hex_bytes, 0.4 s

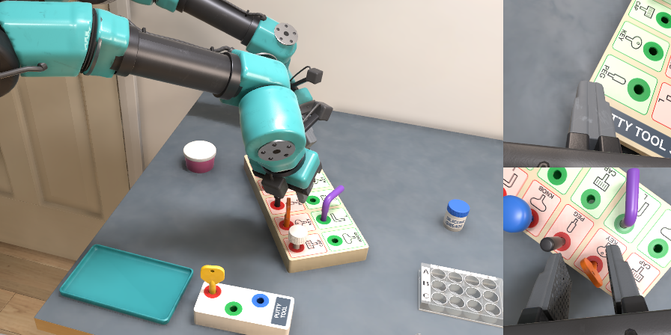R 91 562 715, 25 87 43, 87 0 -50, 35. L 139 621 939, 47 58 -67, -82 0 -57, 0. Camera 673, 2 59 80, 100 -4 0

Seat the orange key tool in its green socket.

73B7FB955800800800A028007FF800800800800FFF
